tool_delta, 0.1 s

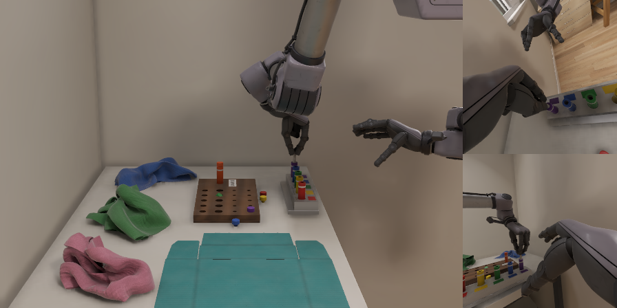R 360 401 1618, -89 44 -6, -36 -62 70, 96, tips 15 -12 123, 26 105 124, 5 106 125, -16 106 122, -40 102 103. L 170 423 1651, 1 100 1, -94 1 -35, 0, tips 15 -40 125, 21 -54 126, 5 -53 125, -12 -42 57, -28 -40 52. Base. Camera 533, 0 25 97, 100 0 0

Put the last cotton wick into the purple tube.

R500500500t500500500i500500500r500500500 L500500506501499500501t500494498i500504499m500504498r500500500l500501500
